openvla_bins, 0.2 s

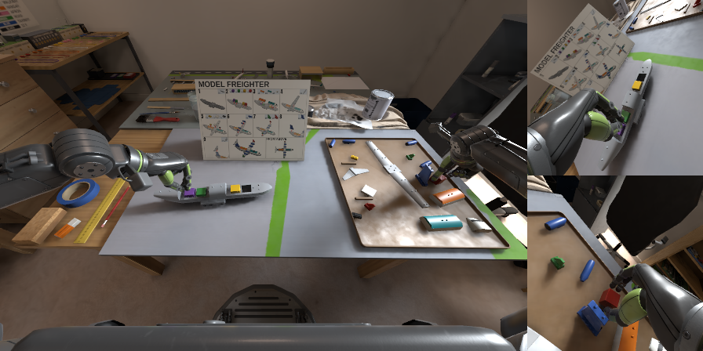R 644 2 639, 1 66 75, 95 -24 20, 38, tips 15 20 124, 24 72 125, 6 73 125, -10 40 66, -21 39 59. L -222 30 489, 1 65 76, -54 64 -54, 0, tips 15 -41 124, 24 -49 125, 6 -50 125, -10 -41 61, -21 -40 55. Base. Head 0 49. Camera 533, 0 -65 -76

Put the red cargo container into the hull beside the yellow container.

128 128 128 128 128 128 82 128 132 128 128 124 128 128 124 128 128 128 128 128 128 128 128 128 128 128 128 128 0 128 128 128 128 128 128 128 128 128 128 128 128 128 128 128 128 128 128 128 128
